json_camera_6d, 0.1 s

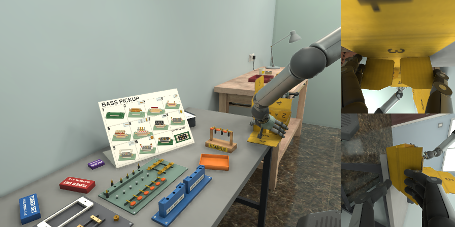R 688 -59 1512, -48 62 -62, -24 -77 -59, 27, tips 0 -23 145, 23 22 146, 0 22 146, -23 21 146. L 514 77 1264, 47 38 80, -79 -23 57, 126, tips 0 87 139, 23 -83 141, 0 -81 143, -23 -87 139. Base. Camera 516, -4 -95 -31
{"right": {"position": [0.688, -0.059, 1.512], "rotation": [0.847, 0.133, -0.515, -0.237, -0.772, -0.590], "gripper": 0.027, "thumb": [0.000, -0.023, 0.145], "index": [0.023, 0.022, 0.146], "middle": [0.000, 0.022, 0.146], "ring": [-0.023, 0.021, 0.146]}, "left": {"position": [0.514, 0.077, 1.264], "rotation": [-0.397, 0.899, -0.187, -0.786, -0.228, 0.574], "gripper": 0.126, "thumb": [0.000, 0.087, 0.139], "index": [0.023, -0.083, 0.141], "middle": [0.000, -0.081, 0.143], "ring": [-0.023, -0.087, 0.139]}, "base": [0.000, 0.000, 0.000]}

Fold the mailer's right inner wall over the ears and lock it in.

{"right": {"position": [0.673, -0.071, 1.485], "rotation": [0.844, 0.136, -0.518, -0.208, -0.809, -0.550], "gripper": 0.027, "thumb": [0.000, -0.023, 0.145], "index": [0.023, 0.022, 0.146], "middle": [0.000, 0.021, 0.146], "ring": [-0.023, 0.021, 0.146]}, "left": {"position": [0.514, 0.077, 1.264], "rotation": [-0.397, 0.899, -0.186, -0.786, -0.228, 0.575], "gripper": 0.126, "thumb": [0.000, 0.084, 0.139], "index": [0.023, -0.083, 0.142], "middle": [0.000, -0.081, 0.143], "ring": [-0.023, -0.084, 0.141]}, "base": [0.000, 0.000, 0.000]}
